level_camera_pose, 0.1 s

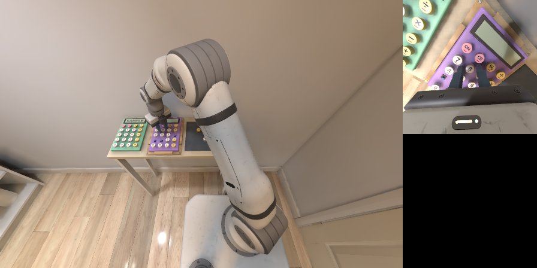R -202 580 487, -1 100 1, 71 0 71, 28. Camera 628, 0 79 62, 100 0 0
R449645372499600501571500571028

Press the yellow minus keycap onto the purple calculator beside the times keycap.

R451641372499600501573500568028
